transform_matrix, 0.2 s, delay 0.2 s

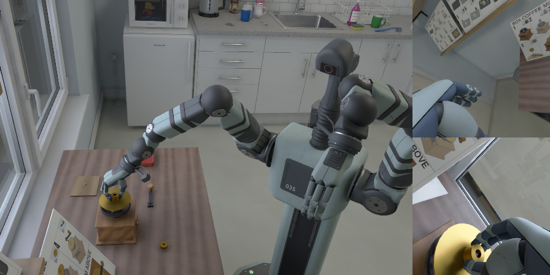R 450 -512 164, 0 -2 -100, 75 -66 1, 17, tips 13 25 104, 20 54 105, 5 55 105, -8 36 47. L 452 109 505, 0 0 -100, -100 0 0, 81, tips 13 10 103, 18 -89 104, 3 -89 105, -11 -90 102. Base. Camera 1088 230 1023, -71 -45 -54, -57 82 7
right matrix: 0.658 0.753 -0.005 0.450 0.753 -0.658 -0.019 -0.512 -0.018 0.009 -1.000 0.164; gripper: 0.017; thumb: 0.013 0.025 0.104; index: 0.020 0.054 0.105; middle: 0.005 0.055 0.105; ring: -0.008 0.036 0.047
left matrix: 0.000 -1.000 -0.002 0.452 -1.000 0.000 0.002 0.109 -0.002 0.002 -1.000 0.505; gripper: 0.081; thumb: 0.013 0.010 0.103; index: 0.018 -0.089 0.104; middle: 0.003 -0.089 0.105; ring: -0.011 -0.090 0.102
base: 0.000 0.000 0.000

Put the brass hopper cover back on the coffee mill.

right matrix: 0.658 0.753 -0.004 0.449 0.753 -0.657 -0.019 -0.512 -0.017 0.009 -1.000 0.154; gripper: 0.002; thumb: 0.014 0.042 0.099; index: 0.019 0.045 0.103; middle: 0.005 0.045 0.102; ring: -0.008 0.035 0.048
left matrix: 0.000 -1.000 -0.002 0.452 -1.000 0.000 0.001 0.109 -0.001 0.002 -1.000 0.505
